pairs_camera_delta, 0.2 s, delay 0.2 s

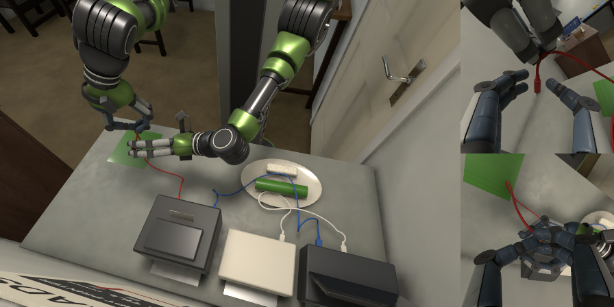R -224 -61 537, 18 53 83, 94 -35 1, 0, tips 0 -5 129, 12 3 131, -12 3 131. L -231 -17 540, -99 6 -14, -15 -19 97, 26, tips 0 22 145, 12 -21 146, -12 -21 146. Base. Camera 635, 0 -55 -83

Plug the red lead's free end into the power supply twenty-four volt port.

R: position x=+0 y=+0 z=+0 thumb thumb_x=+0 thumb_y=+6 thumb_z=-4 index index_x=+0 index_y=-5 index_z=-3 middle middle_x=+0 middle_y=-5 middle_z=-3 | L: position x=-1 y=+0 z=+0 rotation rx=+0.0 ry=-0.1 rz=+0.4 grip=-5 thumb thumb_x=+0 thumb_y=-1 thumb_z=+1 index index_x=+0 index_y=+4 index_z=+0 middle middle_x=+0 middle_y=+4 middle_z=+0 | base forward=+0 left=+0 turn_left=+0.0
